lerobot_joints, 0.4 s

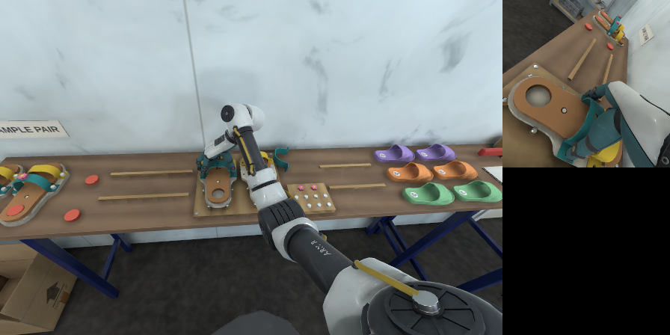R joints 50 11 75 44 -103 -57, 604 -219 52, -1 0 -100, 40 92 0, 96, tips 15 -8 124, 24 103 125, 7 102 125, -10 42 60, -21 39 54. Torso joints 272. Base. Head -30 40. Camera 113 -45 583, 60 -38 -71, -49 -87 5
{"j1.pos": 49.7, "j2.pos": 11.2, "j3.pos": 75.0, "j4.pos": 44.3, "j5.pos": -102.6, "j6.pos": -56.7, "grip.pos": 100, "thumb_x.pos": 15.1, "thumb_y.pos": -8.1, "thumb_z.pos": 124.2, "index_x.pos": 23.7, "index_y.pos": 102.9, "index_z.pos": 125.3, "middle_x.pos": 6.5, "middle_y.pos": 102.2, "middle_z.pos": 125.4, "ring_x.pos": -9.6, "ring_y.pos": 41.7, "ring_z.pos": 59.8, "little_x.pos": -20.9, "little_y.pos": 39.5, "little_z.pos": 54.5, "t1.pos": 271.9, "forward.pos": 0.0, "left.pos": 0.0, "turn_left.pos": 0.0, "pan.pos": -29.7, "tilt.pos": 40.0}

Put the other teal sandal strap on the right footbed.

{"j1.pos": 50.3, "j2.pos": 11.2, "j3.pos": 75.4, "j4.pos": 44.4, "j5.pos": -103.3, "j6.pos": -56.1, "grip.pos": 98, "thumb_x.pos": 15.2, "thumb_y.pos": -8.2, "thumb_z.pos": 124.2, "index_x.pos": 23.4, "index_y.pos": 102.3, "index_z.pos": 125.8, "middle_x.pos": 6.5, "middle_y.pos": 102.1, "middle_z.pos": 125.4, "ring_x.pos": -9.5, "ring_y.pos": 40.4, "ring_z.pos": 65.6, "little_x.pos": -21.2, "little_y.pos": 38.7, "little_z.pos": 58.9, "t1.pos": 272.0, "forward.pos": -0.1, "left.pos": -0.1, "turn_left.pos": 0.0, "pan.pos": -29.5, "tilt.pos": 40.1}
